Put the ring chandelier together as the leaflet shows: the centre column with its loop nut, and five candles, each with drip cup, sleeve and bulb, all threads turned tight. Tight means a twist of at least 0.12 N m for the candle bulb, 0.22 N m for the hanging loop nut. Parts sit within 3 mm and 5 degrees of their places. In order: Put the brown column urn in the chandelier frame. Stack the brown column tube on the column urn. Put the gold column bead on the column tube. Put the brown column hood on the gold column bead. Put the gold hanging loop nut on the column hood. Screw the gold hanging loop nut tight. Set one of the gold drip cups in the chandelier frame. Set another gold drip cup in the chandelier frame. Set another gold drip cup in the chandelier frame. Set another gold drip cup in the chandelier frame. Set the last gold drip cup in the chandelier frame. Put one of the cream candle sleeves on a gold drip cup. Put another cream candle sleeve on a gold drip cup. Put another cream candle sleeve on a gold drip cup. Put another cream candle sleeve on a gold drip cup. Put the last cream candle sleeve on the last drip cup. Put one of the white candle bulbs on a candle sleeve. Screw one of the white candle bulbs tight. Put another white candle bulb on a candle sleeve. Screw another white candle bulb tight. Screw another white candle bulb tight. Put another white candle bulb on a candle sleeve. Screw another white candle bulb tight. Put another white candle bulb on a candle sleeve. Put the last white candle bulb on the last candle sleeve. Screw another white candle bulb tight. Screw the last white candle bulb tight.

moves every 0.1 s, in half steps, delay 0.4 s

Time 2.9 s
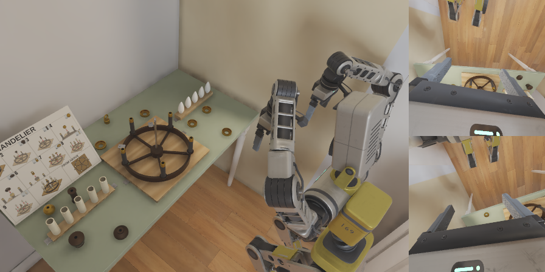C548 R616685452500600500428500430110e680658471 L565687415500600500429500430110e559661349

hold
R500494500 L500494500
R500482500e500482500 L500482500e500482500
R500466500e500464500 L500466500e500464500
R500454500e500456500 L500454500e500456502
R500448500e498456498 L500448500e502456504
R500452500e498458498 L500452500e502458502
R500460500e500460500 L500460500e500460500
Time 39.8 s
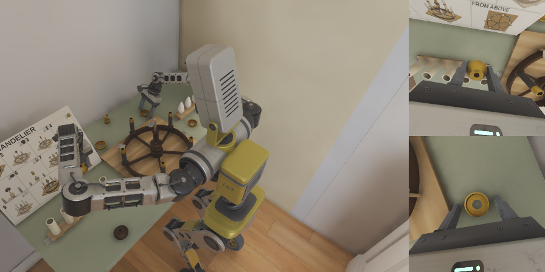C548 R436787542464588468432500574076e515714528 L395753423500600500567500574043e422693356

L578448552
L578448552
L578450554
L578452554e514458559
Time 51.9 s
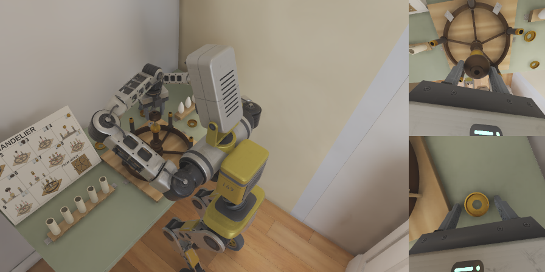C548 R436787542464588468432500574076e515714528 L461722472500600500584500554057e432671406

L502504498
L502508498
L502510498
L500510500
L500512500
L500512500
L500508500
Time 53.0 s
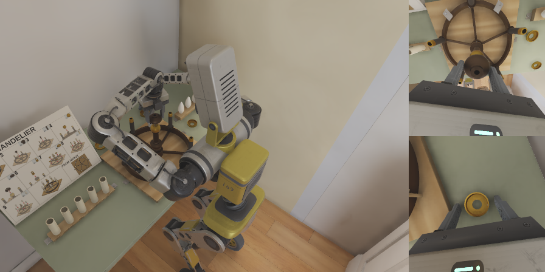C548 R436787542464588468432500574076e515714528 L461725471500600500584500554057e431673406

L500538500
L500540500
L500530500
L500516500
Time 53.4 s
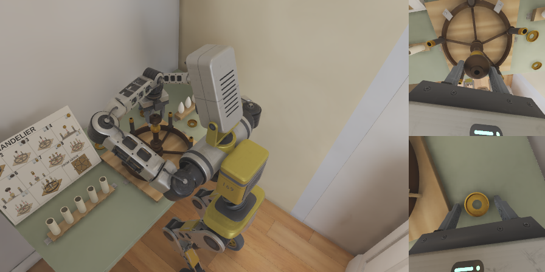C548 R436787542464588468432500574076e515714528 L461726472500600500584500554057e431673406

hold
hold
L500502500500500500518
hold
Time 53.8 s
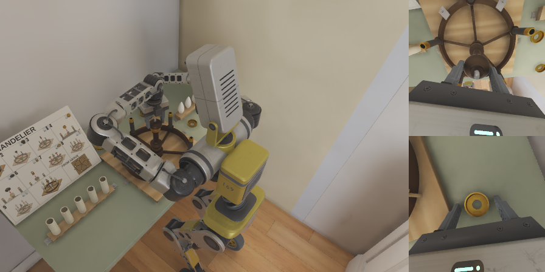C548 R436787542464588468432500574076e515714528 L461734471500600500584500554057e430676407

hold
hold
L498484500
L494458504
L473456518504500504500
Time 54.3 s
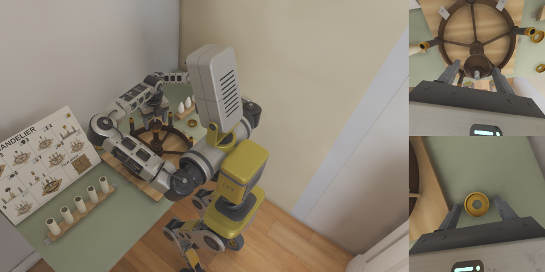C548 R436787542464588468432500574076e515714528 L461734471500600500584500554075e429677407

L437480541513500507500
L412502557517500511500
L406512563519500513500
L410520565521500514500
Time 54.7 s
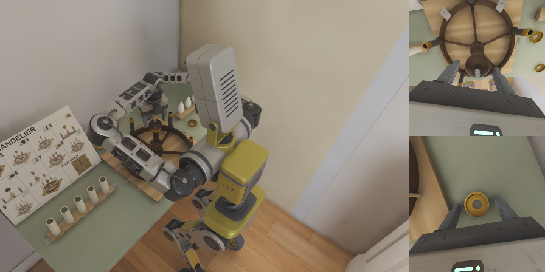C548 R436787542464588468432500574076e515714528 L460730472500600500584500554075e430675406

L413532567523500514500e495522510
L415540566523500516500
L421546568525500516500
L425550568525500516500
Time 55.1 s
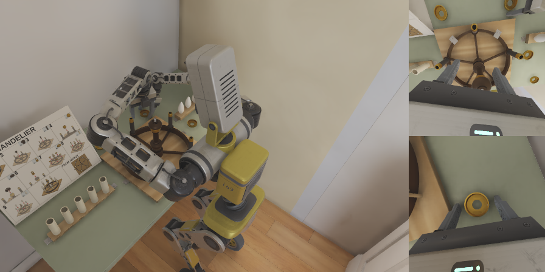C548 R436787542464588468432500574076e515714528 L444728483493599511584500554075e429677407

L423552568525500516500
L423552566527500518500
L424554562527500518500
L424556558527502518500
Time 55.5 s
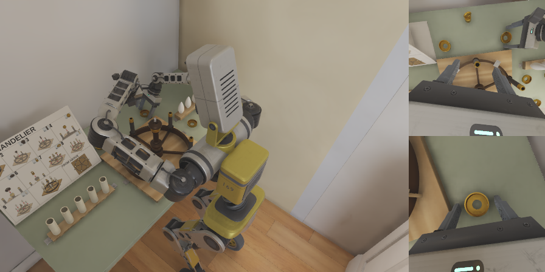C548 R436787542464588468432500574076e515714528 L425737497482594528584500554075e428684410

L424560554527502518500
L427562549527500518500
L435564543525500516500
L454560531519500511500
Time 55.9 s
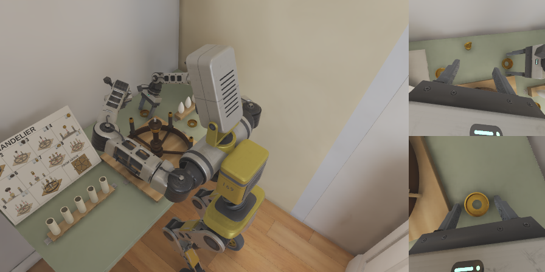C548 R436787542464588468432500574076e515714528 L408748511471585544584500555075e428694415

L479548516510500505500
L496530506
L502514504
L500506500
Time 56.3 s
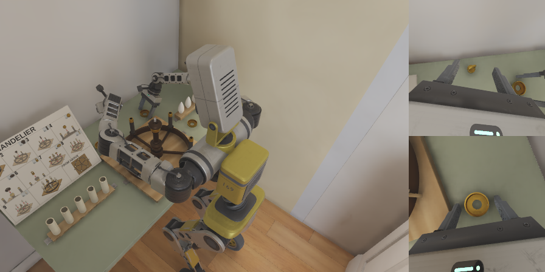C548 R436787542464588468432500574076e515714528 L392762522461571559584501554075e429708420

L500502500
hold
hold
L502522500500500500480
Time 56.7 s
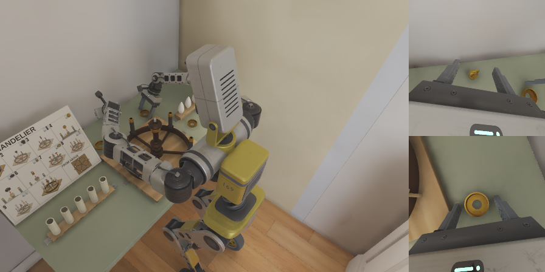C548 R436787542464588468432500574076e515714528 L389769524460567562584500554075e431714423

L502546500
L500562502
L498564502
L498554500
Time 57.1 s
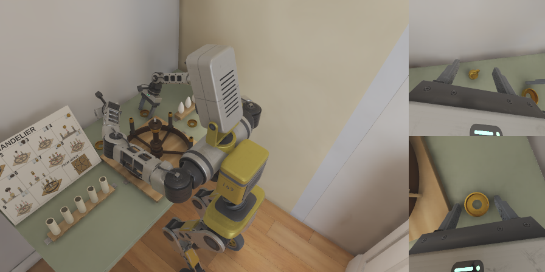C548 R436787542464588468432500574076e515714528 L389769524459567562584500554074e431714423

L500538500
L500520500
hold
hold
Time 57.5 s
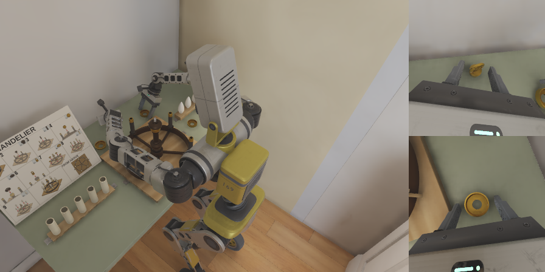C548 R436787542464588468432500574076e515714528 L389783524460567562584500554055e435722425

hold
L500500500500500500460
L500500500500500500460
L500500500500500500460
L500500500500500500490
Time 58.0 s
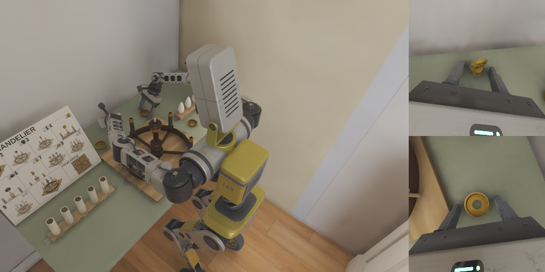C548 R436787542464588468432500574076e515714528 L389787524460567562584500554055e437725427

L500484498500500500490
L504458494500498500490
L511434481500492500500e460438469
L522420466500486500500e457418455
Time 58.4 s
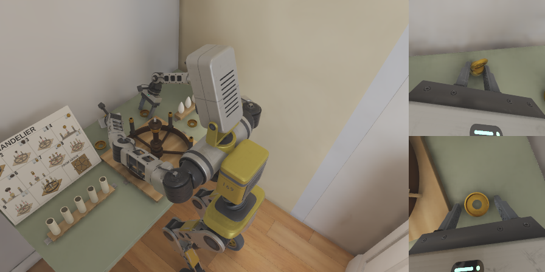C548 R436787542464588468432500574076e515714528 L389786524460567562584500554029e437725427

L529414454500482500500
L533410451500480500500
L535410451500478498500
L535408451500478498500
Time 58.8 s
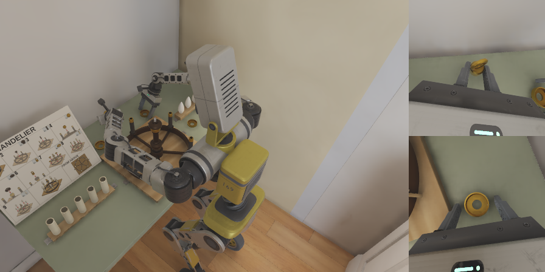C548 R436787542464588468432500574076e515715528 L391776521457567561582500558029e432718423

L536410447500476500500e496434472
L538414443500472500500
L542418439498466500500
L545426433498458498500
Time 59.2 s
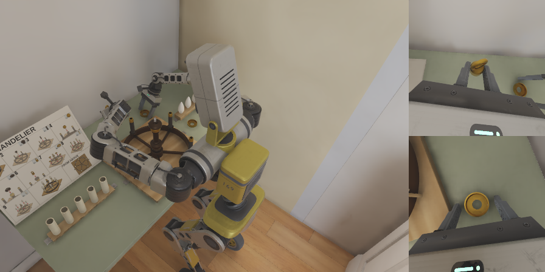C548 R436787542464588468432500573076e515714527 L398757510448567554572500570029e425702412

L551436428500450500500
L553446426500446500500
L559452426498444500500e530456524
L571458431498444498500e541450533
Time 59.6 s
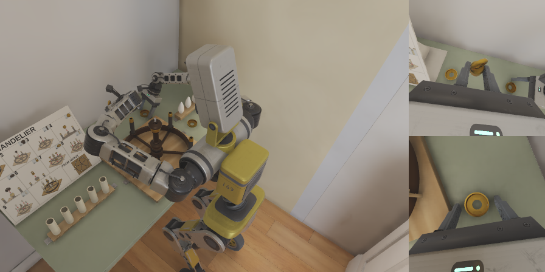C548 R436787542464588468432500573076e515714528 L407738497437566540554500584029e425689407

L584460442498448498500e557436538
L595464455498454500500e575426543
L604470468498462500500e587426544
L607476482498470498500e597434541
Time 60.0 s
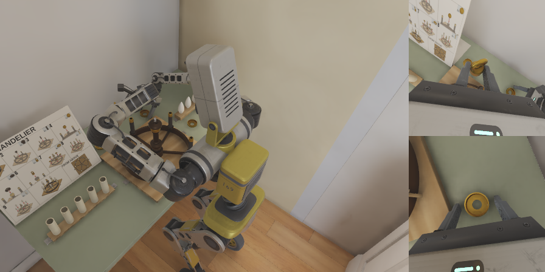C548 R436787542464588468432500573076e515714528 L419726481426566513516499599029e429679409

L608480490498474498500e607442536
L606484494500476498500e611450532
L584494496500482498500e590466523
L544512499e547490517
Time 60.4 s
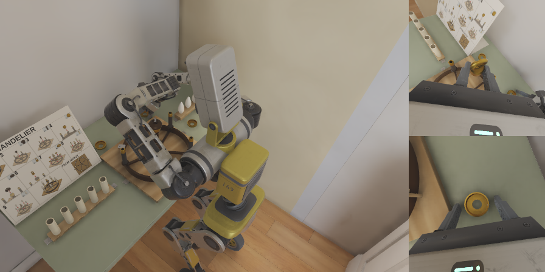C548 R436787542464588468432500574076e515714528 L440719472426566489485499599029e444664417

L514522501500498498500
L502518500
L500510500500500500500
L500504500
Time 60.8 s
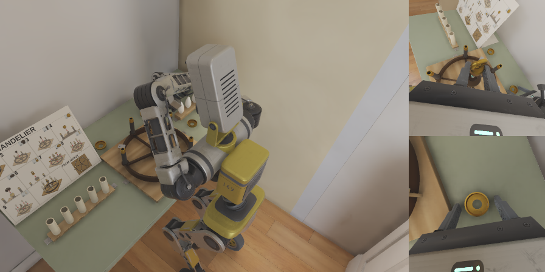C548 R436787542464588468432500574076e515714528 L459717471429566478470500595029e466653424

hold
hold
L502504500
L502508500500500498500
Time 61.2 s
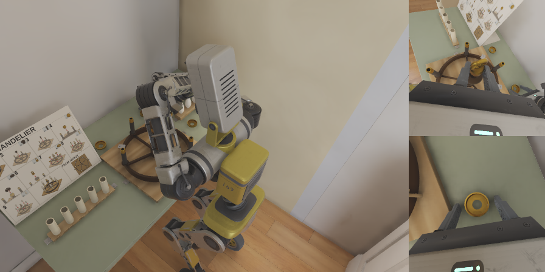C548 R436787542464588468432500574076e515714528 L460720471429567478470500595029e468654425

L502510500
L500510500
L500512500
L500512500
L500512500
